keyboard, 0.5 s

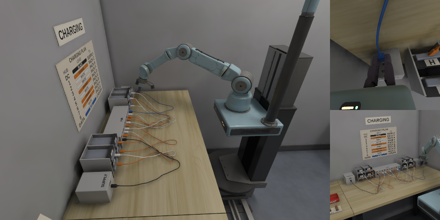R -220 651 1299, -37 93 -1, 4 1 -100, 13. Base. Camera 707, -1 54 84, 100 2 0

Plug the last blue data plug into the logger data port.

> a8 w1 e1 x13
